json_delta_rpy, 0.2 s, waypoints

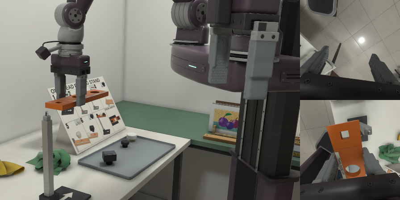R 459 -31 1118, 0 0 -100, 77 -64 0, 55. L 251 459 1257, 0 -1 -100, 0 100 -1, 94. Base. Camera 492 868 1333, -27 -94 -23, -96 27 4

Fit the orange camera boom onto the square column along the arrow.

{"right": {"position": {"x": 2.7, "y": 2.9, "z": -2.9}, "rotation": {"roll": -0.2, "pitch": -0.1, "yaw": -1.2}, "grip": 0.48}, "left": {"position": {"x": -0.2, "y": -0.7, "z": 0.3}}, "base": {"forward": -0.1, "left": 0.0, "turn_left": 0.0}}
